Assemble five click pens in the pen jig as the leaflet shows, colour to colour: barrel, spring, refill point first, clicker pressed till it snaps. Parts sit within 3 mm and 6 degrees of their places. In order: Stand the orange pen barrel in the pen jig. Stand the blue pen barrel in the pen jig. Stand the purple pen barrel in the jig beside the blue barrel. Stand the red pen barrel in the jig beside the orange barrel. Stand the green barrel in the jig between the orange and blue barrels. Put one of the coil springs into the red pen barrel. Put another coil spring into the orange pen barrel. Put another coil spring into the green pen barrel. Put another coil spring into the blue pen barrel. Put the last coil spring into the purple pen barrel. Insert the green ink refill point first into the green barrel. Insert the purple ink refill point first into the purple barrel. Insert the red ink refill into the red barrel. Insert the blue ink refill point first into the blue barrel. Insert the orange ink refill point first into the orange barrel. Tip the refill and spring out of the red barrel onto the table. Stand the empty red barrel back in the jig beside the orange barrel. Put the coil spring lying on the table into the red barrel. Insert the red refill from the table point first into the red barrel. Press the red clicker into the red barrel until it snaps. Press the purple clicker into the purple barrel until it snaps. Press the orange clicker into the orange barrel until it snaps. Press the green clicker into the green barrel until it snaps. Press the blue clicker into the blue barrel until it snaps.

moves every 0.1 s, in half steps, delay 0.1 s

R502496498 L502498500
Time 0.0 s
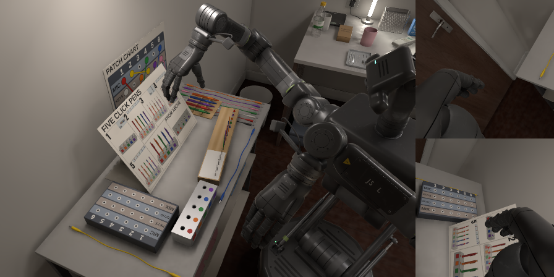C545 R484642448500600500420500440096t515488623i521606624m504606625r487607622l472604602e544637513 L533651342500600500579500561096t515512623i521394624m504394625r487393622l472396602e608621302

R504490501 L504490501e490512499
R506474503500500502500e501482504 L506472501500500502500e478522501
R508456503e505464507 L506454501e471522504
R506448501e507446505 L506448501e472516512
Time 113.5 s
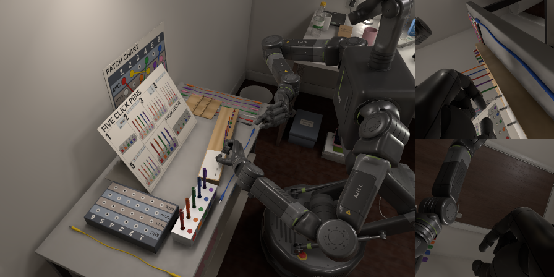C545 R544671443413522456538471412004t515533624i516561625m506543575r490540566l479539560e572668564 L511713450422536551445500417004t518467606i518439608m507457574r490460566l479461560e584686348

hold
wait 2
L502498502t499495500i500505500
L501500504500502500500
Lt500496500i500505500
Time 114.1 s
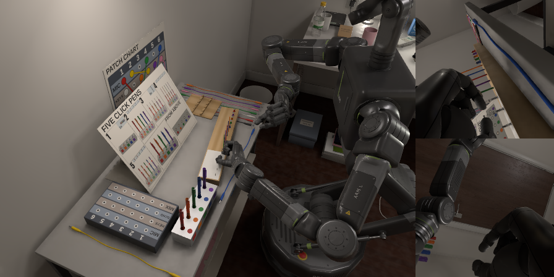C545 R544671443413522456537471412004t515533624i516561625m506543575r490540566l479539560e572668564 L511715450422536551445500417003t518466606i518440608m507457574r490460566l479461560e585687348

L502498502i501505500
Li501505499
Lt500499500
Lt500497500i500502500
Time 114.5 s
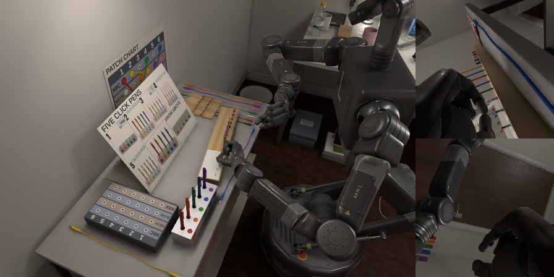C545 R544671443413522456537471412004t515533624i516561625m506543575r490540566l479539560e572668564 L511715450423536552444500417000t518462606i519446608m507457574r490460566l479461560e584687348

Lt500499499i500502499l500500499
Lm500500498r500499498l500500498
L502496500t501498498i501504498m500500497r500500497l500500497
L502484500t500497499m500500497r500500497
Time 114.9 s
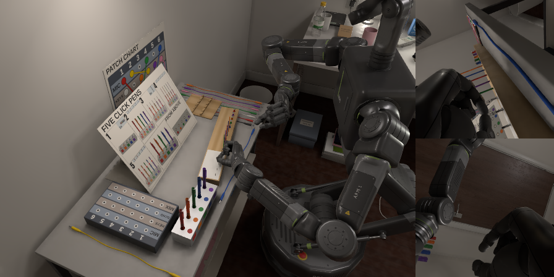C545 R544671443413522456537471412004t515533624i516561625m506543575r490540566l479539560e572668564 L511715450423536552444500417000t517462606i519447608m507457573r490460565l479461559e585687348

L500472500m500500497r500500497l500499498
L494464497500496500500
L483462490500492500500
L467456479500484500500
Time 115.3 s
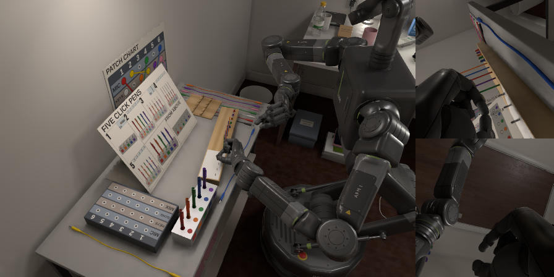C545 R544671443413522456538471412004t515533624i516561625m506543575r490540566l479539560e572668564 L511711450422536551445500417000t518462607i520448608m507457569r490460562l478460556e584685347

L452450469500478500500
L437440461500472500500e482448487
L428432452500466500500
L429428442500462502500
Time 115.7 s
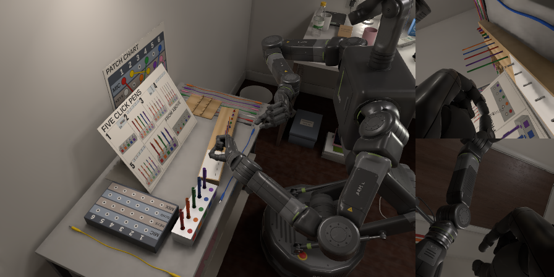C545 R544671443413522456537471412004t515533624i516561625m506543575r490540566l479539560e572668564 L501702443416536540457500410000t518462607i520448608m507457569r490460561l478460556e581678345

L442430434500462500500
L464434420500462500500
L486440409500462500500
L505446402500462500500
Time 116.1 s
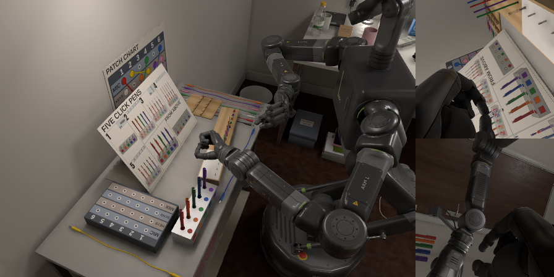C545 R544671443413522456537471412004t515533624i516561625m506543575r490540566l479539560e572668564 L489689429408536518481500402000t518462607i520448608m507457569r490460561l478460556e581667342

L516452401500464500500
L520466414500468500500
L518482428500474500500
L512502455500484500500
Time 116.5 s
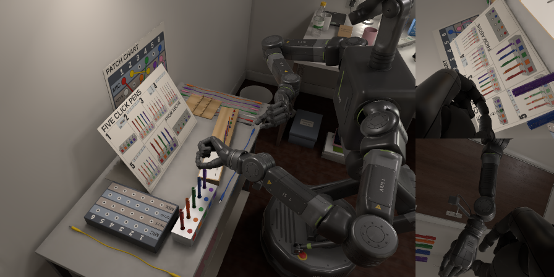C545 R544671443413522456538471412004t515533624i516561625m506543575r490540566l479539560e572668564 L491680409407536495505500400000t518462607i520448608m507457569r490460561l478460556e592662335

L505516478500492500500
L503516494
hold
L502498502
